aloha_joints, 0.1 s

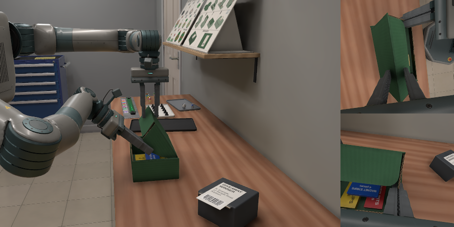R joints 64 15 -91 118 -165 88 83, 598 79 907, 72 23 -66, 30 -95 -1, 2. L joints 87 43 -86 109 -91 93 -5, 573 215 989, -1 0 -100, -94 -33 1, 35. Torso joints 735. Base. Camera 832 -852 1298, -16 95 -27, 99 17 -1
[1.516, 0.752, -1.496, 1.906, -1.590, 1.621, -0.083, 0.27, 1.124, 0.259, -1.595, 2.052, -2.871, 1.542, 1.455, 0.01, 0.735, 0.000, 0.000, 0.000]

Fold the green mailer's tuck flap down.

[1.515, 0.754, -1.499, 1.913, -1.606, 1.616, -0.071, 0.27, 1.125, 0.257, -1.596, 2.052, -2.870, 1.547, 1.454, 0.00, 0.735, 0.000, 0.000, 0.000]
